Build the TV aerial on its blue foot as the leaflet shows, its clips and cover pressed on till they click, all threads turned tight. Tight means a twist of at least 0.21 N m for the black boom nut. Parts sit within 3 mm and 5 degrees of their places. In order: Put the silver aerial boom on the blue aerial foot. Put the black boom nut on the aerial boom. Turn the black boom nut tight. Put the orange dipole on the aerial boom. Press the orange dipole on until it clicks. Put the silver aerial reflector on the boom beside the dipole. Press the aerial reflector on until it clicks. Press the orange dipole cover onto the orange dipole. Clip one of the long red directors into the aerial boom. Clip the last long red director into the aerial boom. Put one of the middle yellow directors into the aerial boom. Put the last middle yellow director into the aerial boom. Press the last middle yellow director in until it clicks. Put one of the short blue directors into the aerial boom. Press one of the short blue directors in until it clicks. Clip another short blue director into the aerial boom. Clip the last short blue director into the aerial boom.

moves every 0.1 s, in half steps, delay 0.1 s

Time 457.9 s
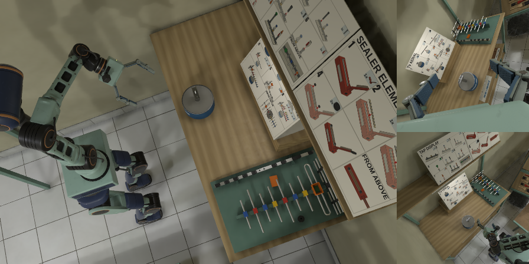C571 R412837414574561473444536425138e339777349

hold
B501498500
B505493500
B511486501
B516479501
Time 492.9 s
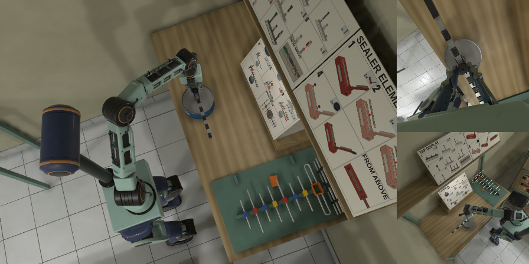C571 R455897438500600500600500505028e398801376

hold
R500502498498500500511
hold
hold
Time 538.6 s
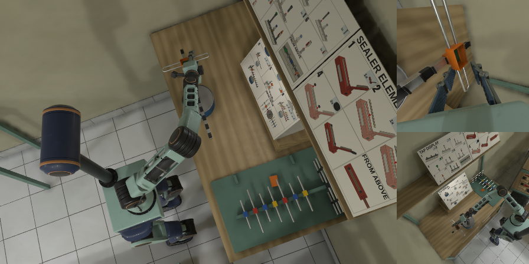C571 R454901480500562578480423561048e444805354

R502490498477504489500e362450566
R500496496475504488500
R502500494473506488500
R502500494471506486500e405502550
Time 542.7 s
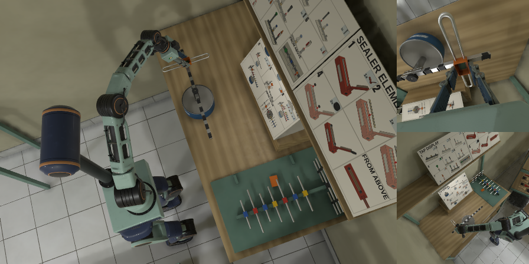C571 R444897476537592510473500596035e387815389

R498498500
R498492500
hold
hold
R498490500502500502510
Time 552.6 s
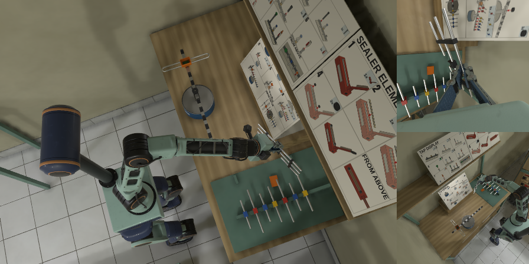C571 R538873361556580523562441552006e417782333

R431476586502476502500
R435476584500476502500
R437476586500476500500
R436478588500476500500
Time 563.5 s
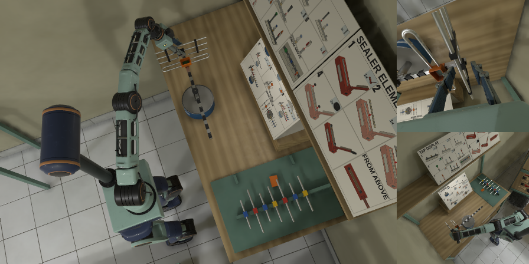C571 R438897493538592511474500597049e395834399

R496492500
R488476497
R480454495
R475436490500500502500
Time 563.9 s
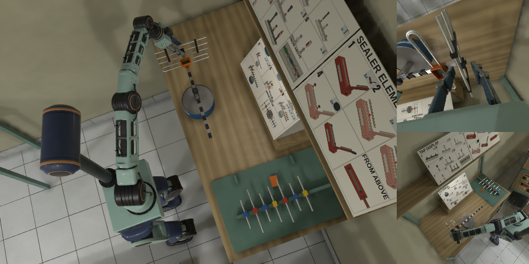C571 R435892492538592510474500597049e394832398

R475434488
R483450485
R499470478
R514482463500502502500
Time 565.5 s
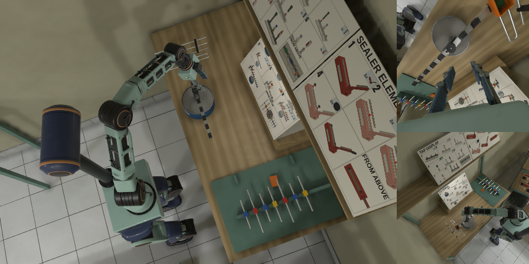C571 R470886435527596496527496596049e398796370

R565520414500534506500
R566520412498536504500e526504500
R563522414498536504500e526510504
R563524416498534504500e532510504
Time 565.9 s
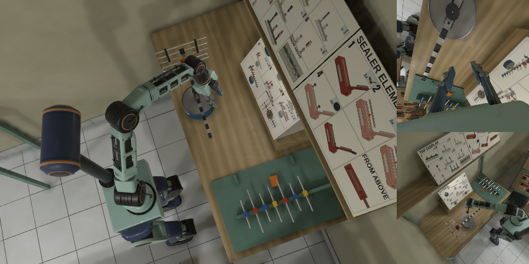C571 R484890417522597489551498586049e404796369

R568524412496536502500
R566524412496536502500
R563524414496536502500
R563524416496534500500
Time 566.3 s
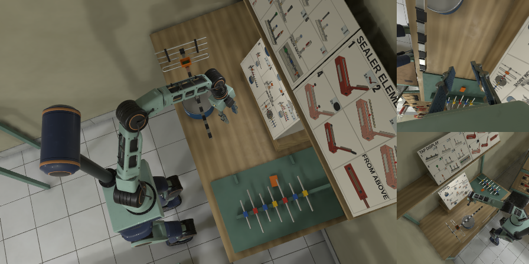C571 R498895398516597482572501569049e413799370

R565526416496532498500
R565526416496532498500
R565526416496532498500
R565528414494530498500
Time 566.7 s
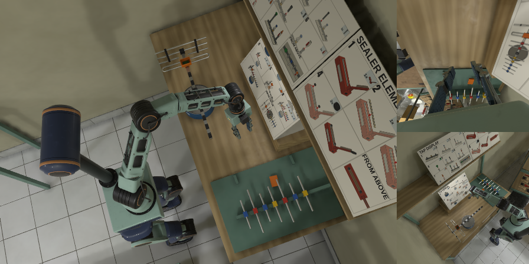C571 R512901380511596476587502549049e425805371

R565528414494528498500
R563528416496528498500
R565532414496526496500
R563534416494522496500
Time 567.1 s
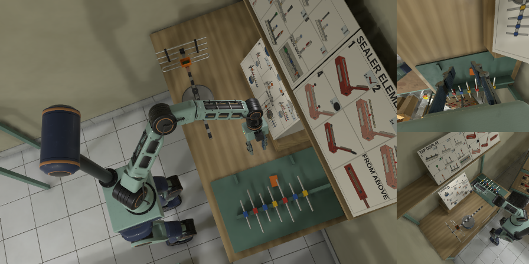C571 R527908361507595470595502530049e439813370

R559534420494520496500
R557536425496518496500
R546536439498512498500
R529530458
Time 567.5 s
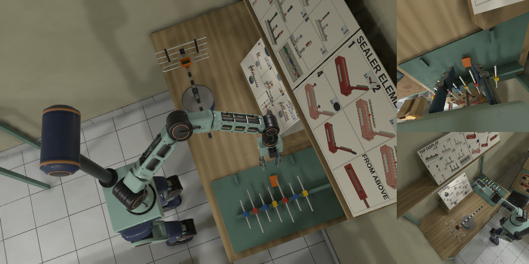C571 R539916345504594466599502517049e452823365

R513520479
R504508492
hold
hold
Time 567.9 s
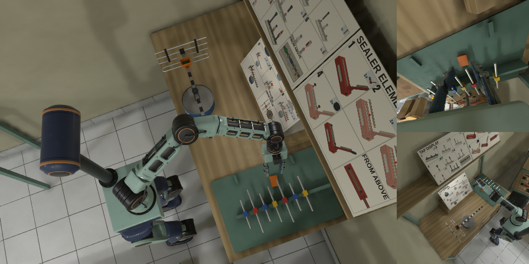C571 R541918342504594466599502517049e454825364

hold
hold
R502512492500502498500
R505528484498502498500
R503544480
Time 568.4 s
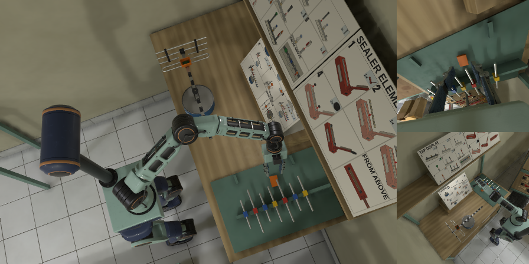C571 R541920341505594466599501516049e454826365

R503552480
R503550480
R503548482e512524503
R503536488e508520504
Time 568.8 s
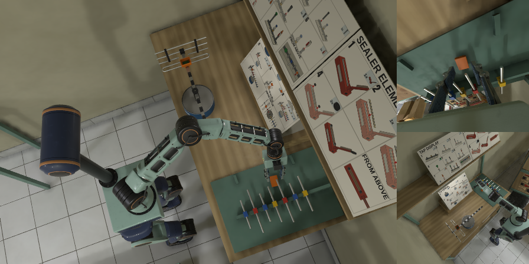C571 R542931337505594466599501516049e458831364

R502524494
R500510496
R500504498
R500500500
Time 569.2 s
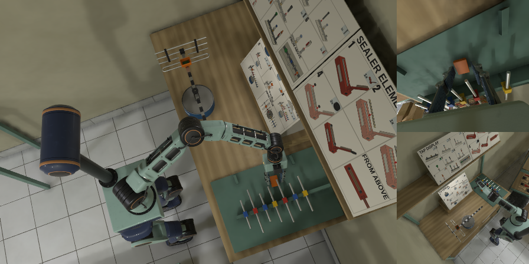C571 R542935335505594466599501516049e458833365

hold
R500500500500500500460
R500500500500500500460
R500500500500500500460
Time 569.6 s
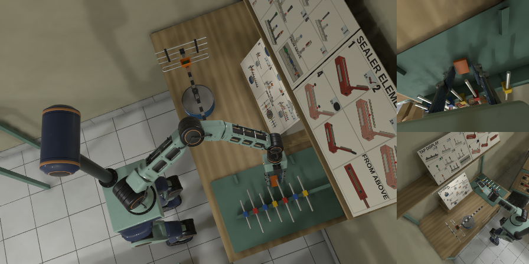C571 R542935335505594466599501516040e458833365

R500500500500500500460
hold
hold
R500498502
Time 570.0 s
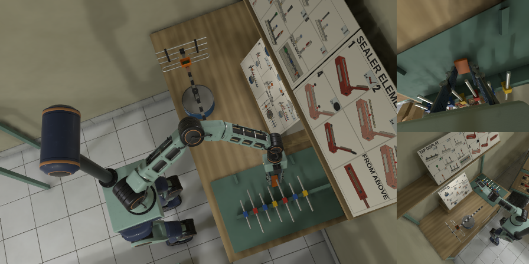C571 R542935335505594466599501516035e458833365

R498488508
R495478516
R493474524
R492472530
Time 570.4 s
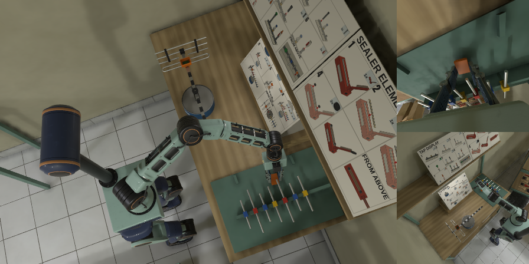C571 R541931338505594466599500516035e456831366

R494454530
R494436528
R492436526
R488446529
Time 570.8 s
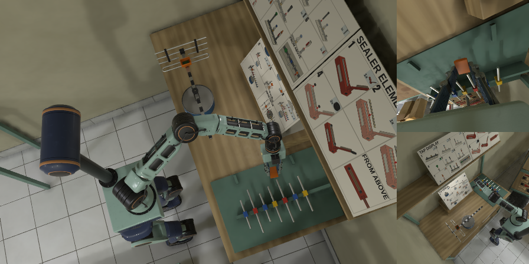C571 R540919344505594466599500516035e452825367

R477456541498494500500
R467458554498488500500
R454458569500482500500
R445462579500476502500
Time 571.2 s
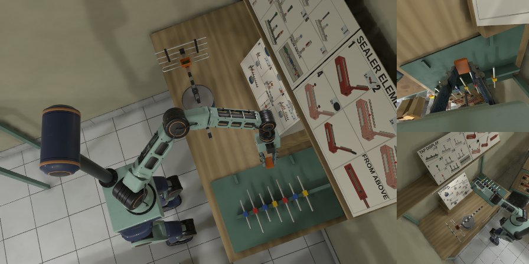C571 R533910356509594466597500524035e443818371

R441464586500472502500
R438466588500470502500
R439468584500468502500
R439470584500468502500e433470510
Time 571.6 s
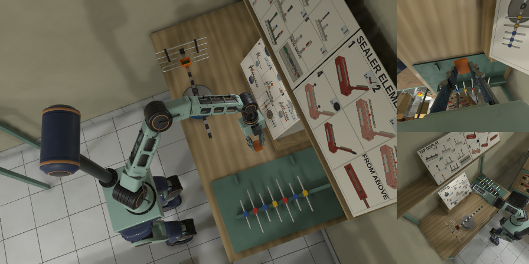C571 R519902374516594469589500546035e428809374

R439472586500466502500e435474508
R436474588500464502500
R436474588500462502500
R436474588500462500500
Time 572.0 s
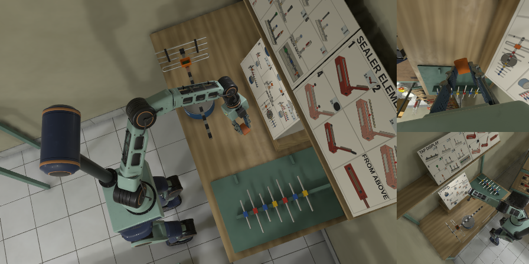C571 R505896393523594474573501568035e414803374

R439478586500462500500
R439478586500460502500
R436478588500460502500
R434478590500460500500
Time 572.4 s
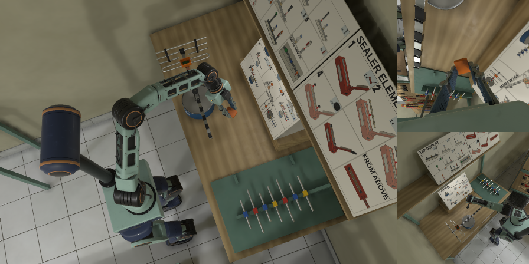C571 R491891412529594482550501587035e405799373

R436480588502460500500
R437482586502462502500
R434482588500462502500
R434482588500462500500
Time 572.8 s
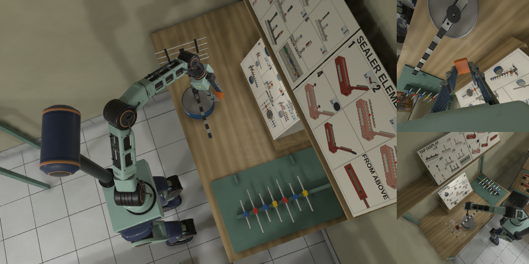C571 R477887432533594491522501597035e399798373

R436484588502464500500
R436486588502466500500
R436488588500468500500e481520521
R434490588500470500500e482524527
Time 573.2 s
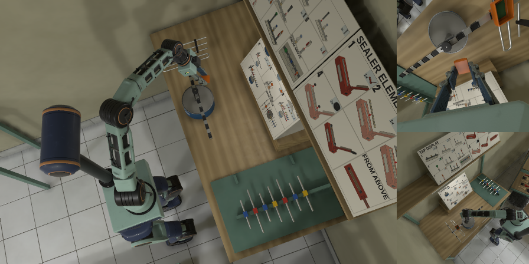C571 R463884451534594500497501600035e395801376

R432492590502470500500e488526527
R437494586502474500500e492530530
R443500579502478502500e494536534
R450506569500484502500e496538534
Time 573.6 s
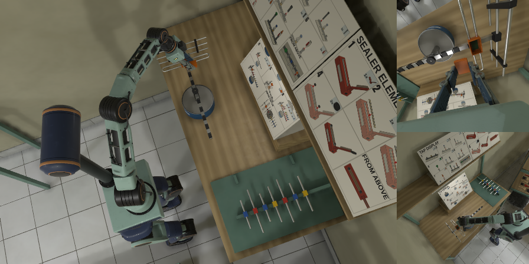C571 R449883469533594507477501597035e393808383

R467514546500492500500e497530524
R482516527
R493512512
R498504502
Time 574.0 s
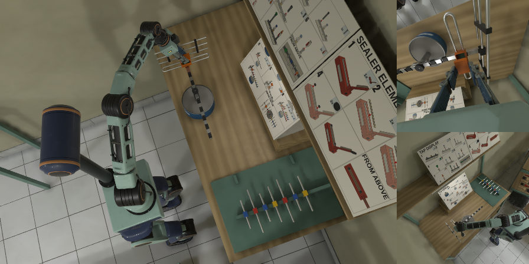C571 R443886476533594508474501596035e392813387

hold
hold
R500510500500500502500
R500520500500500504500
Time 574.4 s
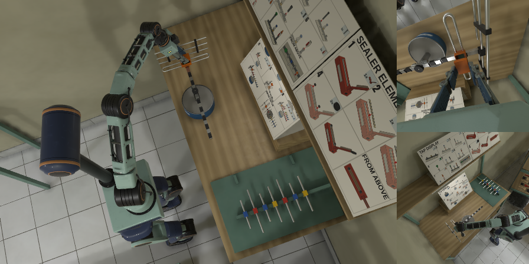C571 R443886476532594508473501596035e392813387

R500526500
R500526500
R500524500
R500522500
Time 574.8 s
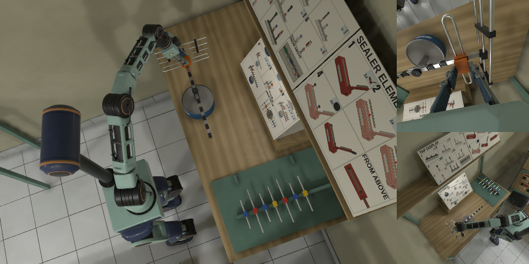C571 R443892476531595508474501596035e393814388

R500520502
R500526502
hold
hold
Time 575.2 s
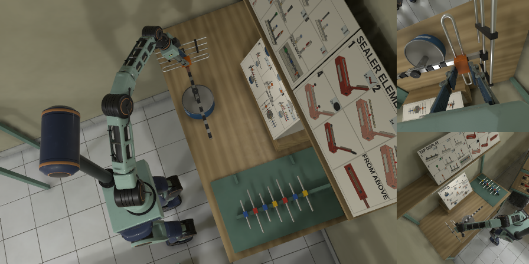C571 R443892476533594509473500596035e392814388

R500514500
R500504500500500504500
R500498500
R500496500
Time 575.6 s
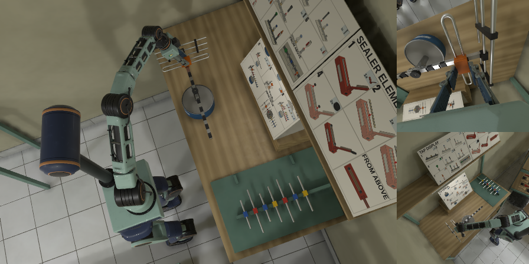C571 R443892476532594508473500596035e392814387

R500494500
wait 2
R500494500500500502510
R500494500500500502509
hold
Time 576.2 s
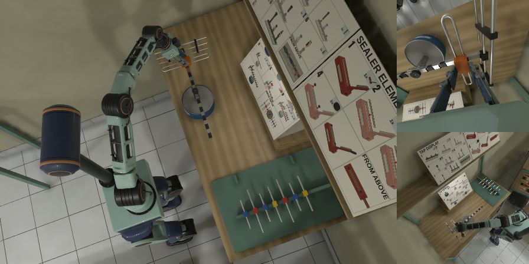C571 R443892476532594509473500596038e392813387

hold
R498496500
R494482498
R495472488
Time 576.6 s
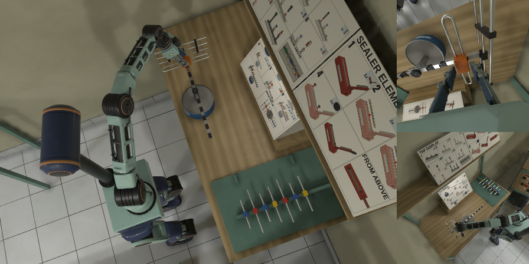C571 R443890476531595508473500596044e392813387

R499472476
R507478456500504502500
R516484439502508502500
R525490423502512504500
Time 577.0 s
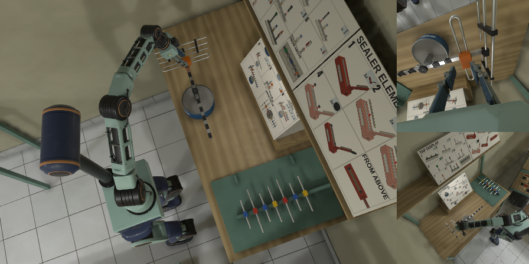C571 R444885469531595508475499597044e391804380

R532496410500516504500
R540500400500520504500
R538504400500522504500
R540506400500524506500
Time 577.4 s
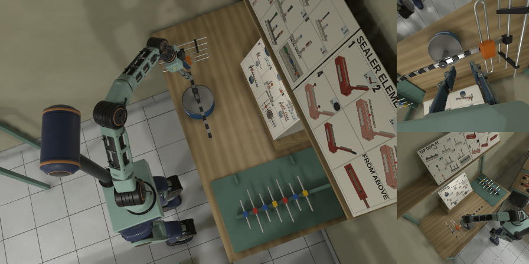C571 R451884449529596506488497599044e392794368

R540508398500526506500
R542508398498528506500e504478462
R540510402498528504500
R540512402498530504500
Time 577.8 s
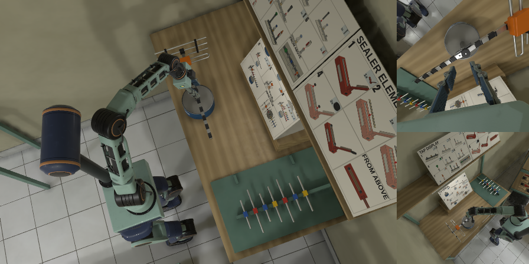C571 R460886427526597501508497600044e394788358

R542512400498530504500
R544514399498530504500
R542514402498530504500
R542514402498532502500
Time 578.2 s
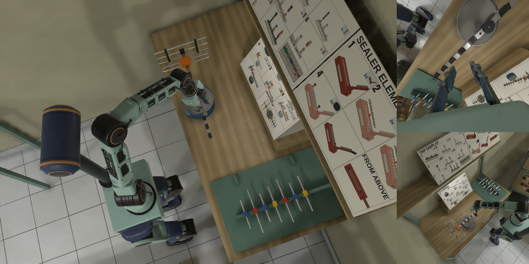C571 R470889406523597495529498596044e397785351

R542516400498532502500
R540516404498532502500
R542516402498532502500
R542516404498530500500e516502501
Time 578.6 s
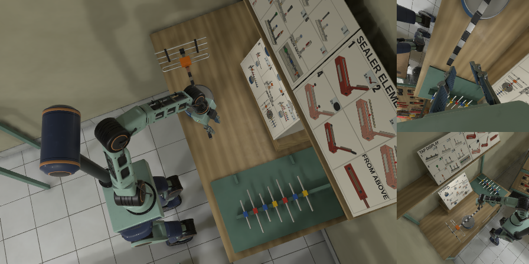C571 R479892385519598489552499586044e401784348

R544518401496532500500
R542518404496530500500
R542520406496530500500
R542520404496530498500
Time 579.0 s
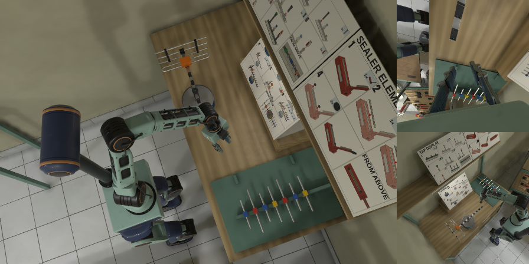C571 R489896363515597483570501571044e406785349

R544520405496528498500
R544520403496528498500
R544522405496526498500
R542524404496526496500
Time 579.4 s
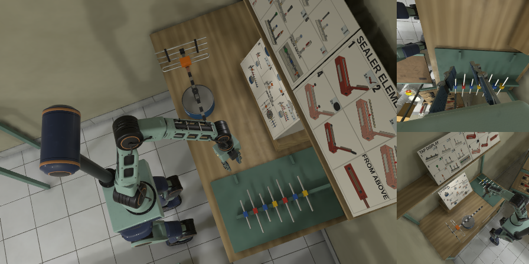C571 R498900342512597478584502554044e416788352

R542524404496524496500
R542524402496524496500
R544528403494522496500
R542530410496518498500
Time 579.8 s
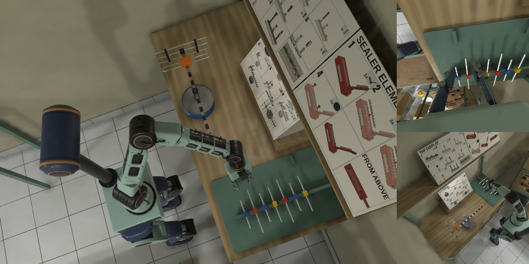C571 R508906321510596474593501538044e428793352

R537532414496514498500
R530530432498508496500
R521526455498504496500
R509518479
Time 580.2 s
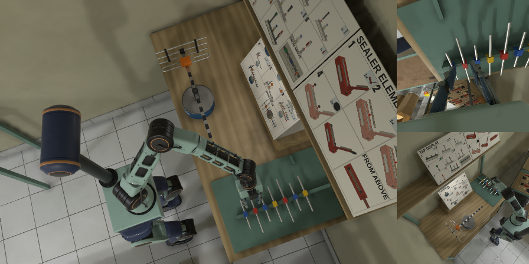C571 R515913305508595471596501529044e440799350

R504508492
R500500498500500500500
hold
hold
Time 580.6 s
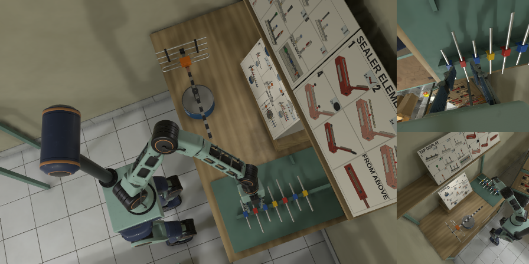C571 R516914303508595471596501529044e441800349

R502510498500500500487
R504520492
R505528490
R505530490
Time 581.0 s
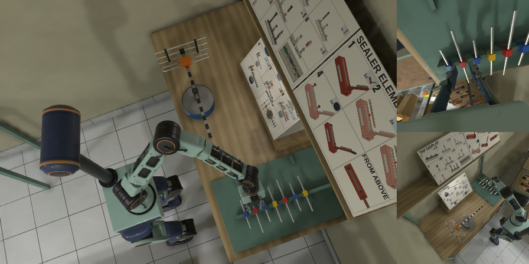C571 R517918302508595471596501529031e443801349

R502526492
R502520494
hold
R500502500
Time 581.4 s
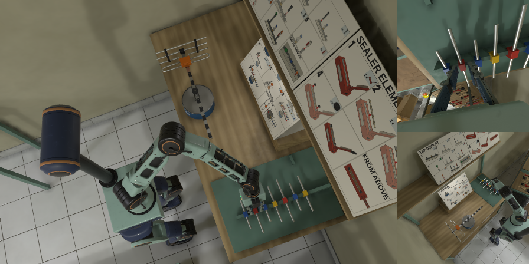C571 R517922300508595471596501529031e446804349

hold
R500500500
R500500500500500500469
hold
hold
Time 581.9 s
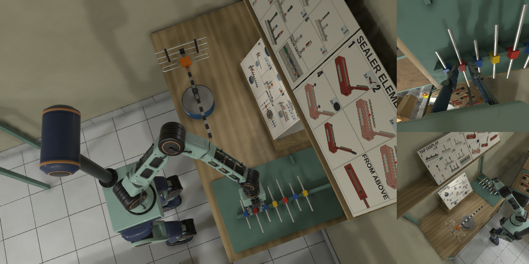C571 R517922300508595471596501529021e446803349

hold
hold
hold
R500498500
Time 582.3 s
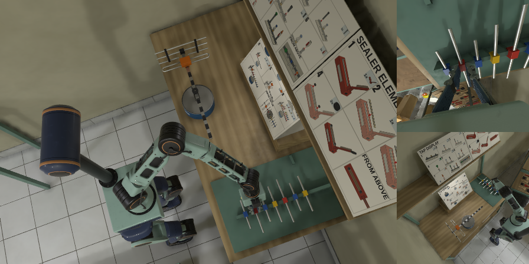C571 R517922300508595471596501529017e446803349

R500482500498500500500
R498464502
R493456512
R491456519500498500500
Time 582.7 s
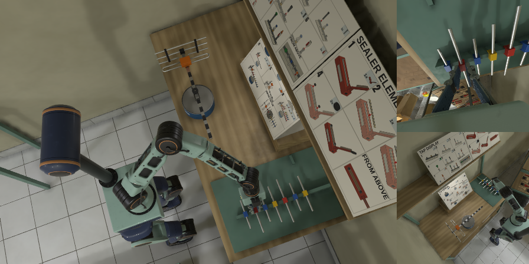C571 R517916301509595470596500529017e442801349

R486456535500492500500
R479456551500488502500e449476515
R470460564500486502500
R467462578500482502500
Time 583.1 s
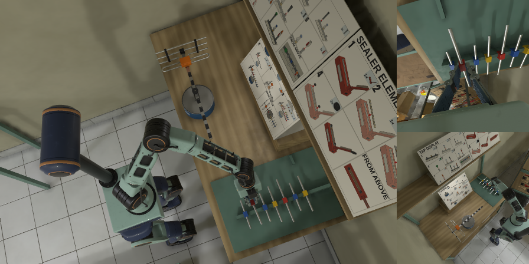C571 R512907312511595471593500537017e431795351

R462462588500478500500
R460464596500474500500
R458470598500474502500
R458474596500474502500
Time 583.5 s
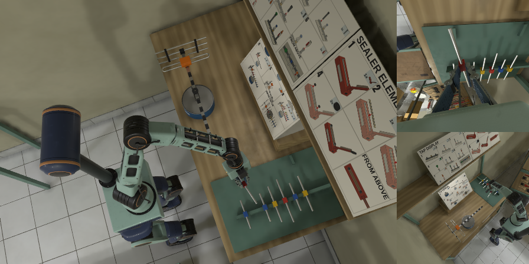C571 R503899332517595473585500553017e415788351

R460476598500470502500
R458478600500468502500
R458478602500468502500
R458480600500468502500
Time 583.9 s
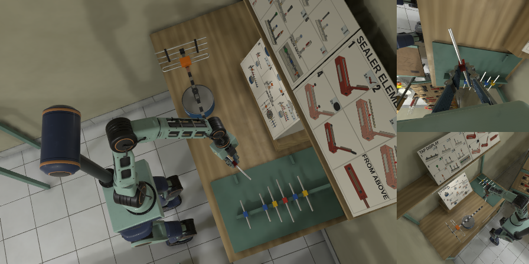C571 R494894354522595477570501571017e405784348

R458482602502468500500e468492494
R458484602502468500500
R458484602502466502500
R458484602500466502500
